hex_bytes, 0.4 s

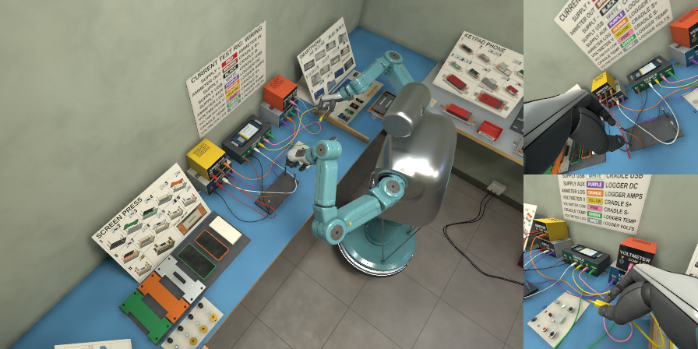R 283 1315 1157, -28 84 -47, -85 1 52, 0, tips 16 35 124, 16 56 126, 6 45 63. L 127 1169 768, 1 100 3, 93 0 -37, 11, tips 15 -28 125, 15 -66 125, 6 -43 74. Base. Camera 1474, -1 85 53, 100 1 0

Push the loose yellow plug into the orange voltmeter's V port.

86897774D4E4807CB6FFF8088457DC8107AA7D1800800800800800800800800800E23800800800800800800800800800800800800
